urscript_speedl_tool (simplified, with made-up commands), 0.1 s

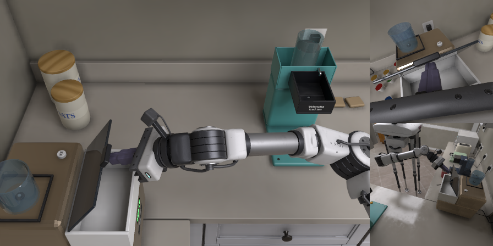R -157 644 493, -88 43 21, 23 0 97, 0. Camera 993, -1 73 68, 100 1 0

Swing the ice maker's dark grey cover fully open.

speedl(in_tool([0.120, -0.037, 0.097, 0.00, 0.00, 0.00]), a=5)
rq_move(255)
